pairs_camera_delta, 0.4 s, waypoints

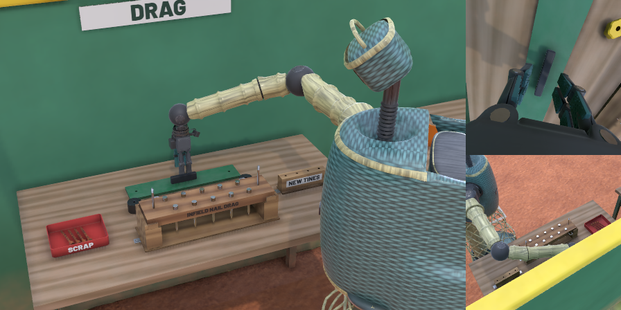R -203 44 2430, 1 87 50, 37 46 -81, 50. Camera 2116, 0 -86 -51

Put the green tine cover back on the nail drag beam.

position x=+1 y=+48 z=+28 rotation rx=+0.1 ry=-0.1 rz=+0.2
